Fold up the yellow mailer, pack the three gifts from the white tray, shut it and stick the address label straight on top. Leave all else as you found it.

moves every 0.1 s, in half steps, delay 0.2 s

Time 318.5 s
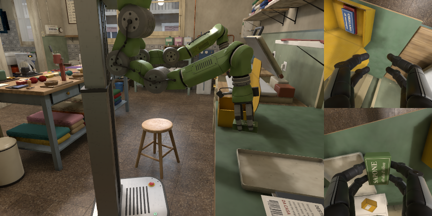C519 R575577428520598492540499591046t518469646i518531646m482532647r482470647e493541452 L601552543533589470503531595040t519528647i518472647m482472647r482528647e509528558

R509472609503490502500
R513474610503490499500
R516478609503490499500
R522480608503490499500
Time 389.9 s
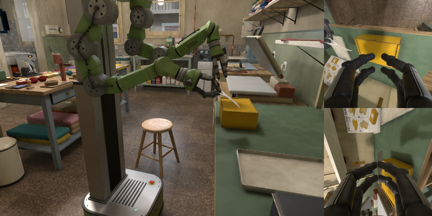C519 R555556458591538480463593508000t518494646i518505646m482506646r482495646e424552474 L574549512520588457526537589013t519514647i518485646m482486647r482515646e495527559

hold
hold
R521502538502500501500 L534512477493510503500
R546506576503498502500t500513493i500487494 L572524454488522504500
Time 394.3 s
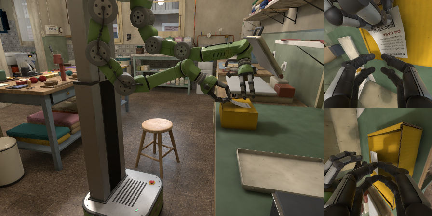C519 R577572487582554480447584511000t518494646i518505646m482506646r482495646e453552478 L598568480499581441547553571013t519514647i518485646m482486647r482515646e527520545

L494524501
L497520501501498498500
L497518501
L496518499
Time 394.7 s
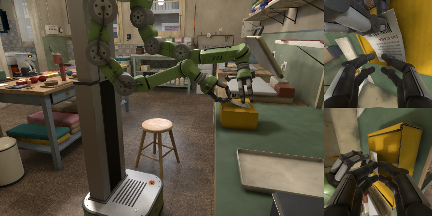C519 R577572487582554480447584511000t518494646i518505646m482506646r482495646e453552478 L597573480499581441546553571013t519514647i518485646m482486647r482515646e526522545

L497514501
hold
L497502498t500505502
L497496498
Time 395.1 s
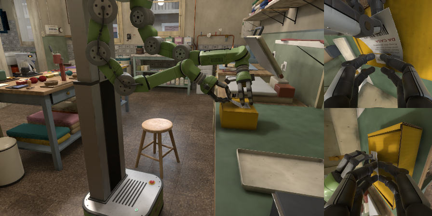C519 R577572488582554480447584511000t518494646i518505646m482506646r482495646e453552478 L598575480500581441546552572009t518510645i518485646m482486647r482515646e525523545

L498488499500502500500t500507503
L500484500
L508484498t500505502
L519490496499502502500t500499500
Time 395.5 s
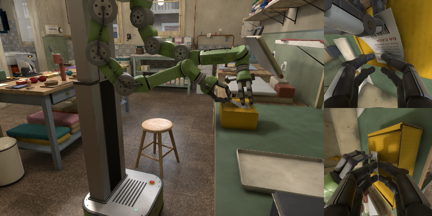C519 R577572487582554480447584511000t518494646i518505646m482506646r482495646e453552478 L598574480499581441547552572015t518516647i518485646m482486647r482515646e526523545

L522500496t500498499
L514510497t500497499
L503518499
L499518502
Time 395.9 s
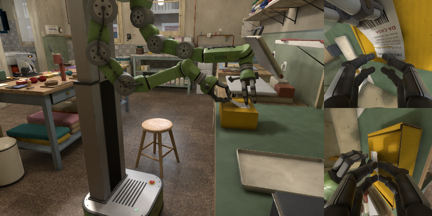C519 R577572487582554480447584511000t518494646i518505646m482506646r482495646e453552478 L602574479498581441547553571014t518515647i518485646m482486647r482515646e530519544

L496518502
Lt500504501
Lt500507503
Lt500509503
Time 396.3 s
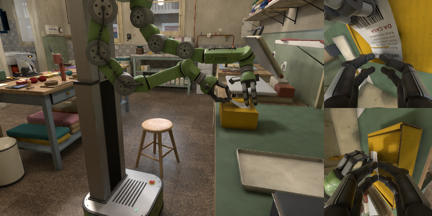C519 R577572487582554480447584511000t518494646i518505646m482506646r482495646e453552478 L602576479498581441547553571008t518509644i518485646m482486647r482515646e531519544

Lt501510504
Lt501511504
L494510498t501512505
Rt500506497i500493497m500493497r500508497 Lt500513505
R498496499t500500499i500499500m500499500r500501500 L494510498500500500500t500513505
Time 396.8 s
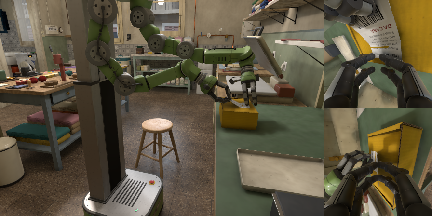C519 R577572487582554480447584511000t518494646i518505646m482506646r482495646e453552478 L602576479498581441547553571008t518510644i518485646m482486647r482515646e531519544

R498494499t500499500i500501500m500501500r500499500 Lt500514505
R498492499t500499500i500502500m500501500r500499500 Lt500515505
R496492499t500498500i500502499m500502499r500498499 Lt500516505
R490490501t500497500i500502499m500502499r500498499
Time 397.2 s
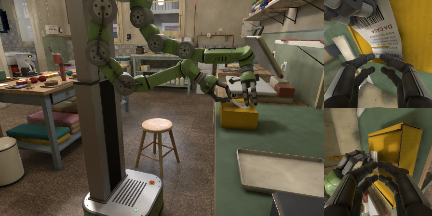C519 R577572488582554480447584511000t518493646i518507647m482508646r482493647e454552478 L602575479498581441547553571009t518511645i518485646m482486647r482515646e531519543

R484492502t500491501i500509499m500509500r500491500 Lt500517506
R481494504t500488501i500513498m500513501r500487500 Lt500518506
R479496503i500512497m500510501
R479498503i500509497 Lt500519505
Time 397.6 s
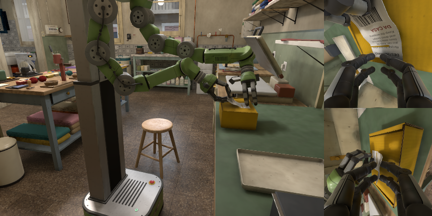C519 R576570488582554480447584511013t518487646i518516648m482513646r482488647e452552478 L602575479498581441547553571010t519511645i518485646m482486647r482515646e531519543

R480500501499500502500m500502500
R482500502i500503499 L494516501t500518505
R489500502i500500499
Ri500498500
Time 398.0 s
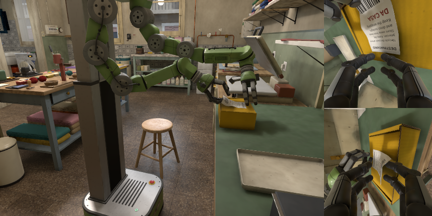C519 R573570488582554480447584511030t518479647i518526645m482521647r482479646e450552478 L602575479498581441547553571012t518514646i518485646m482486647r482515646e531519543

Ri500497501
Ri500497501 Lt500517504
Ri500497501
Ri500497501
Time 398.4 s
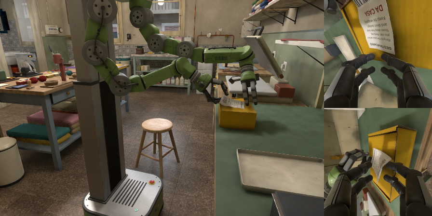C519 R571570489582554480447584510030t518479647i518525645m482521646r482479646e449552477 L602575479499581441547553571013t518514646i518485646m482486647r482515646e531519543

hold
R501500498i500498501 Lt501517505
hold
hold
